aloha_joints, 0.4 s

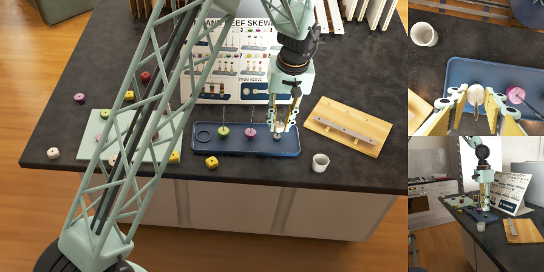R joints 34 37 107 0 37 -36, 641 -415 90, -1 0 -100, -4 100 0, 34. Torso joints 163. Camera -220 -251 1018, 65 6 -76, 9 -100 -1
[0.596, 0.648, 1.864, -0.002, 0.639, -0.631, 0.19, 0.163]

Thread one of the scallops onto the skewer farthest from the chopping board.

[0.596, 0.688, 1.886, -0.003, 0.568, -0.630, 0.18, 0.163]
